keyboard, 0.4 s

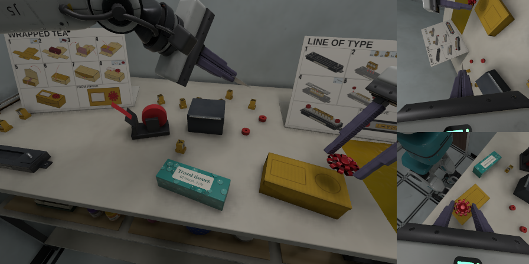R 285 261 219, -48 86 -16, -31 0 95, 52. L 71 165 396, 69 57 44, -40 82 -42, 0. Base. Camera 397, 0 65 76, 100 0 0

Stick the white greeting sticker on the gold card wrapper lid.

R> x3 L> d71 f24 s23 i2 e16 l4 z4
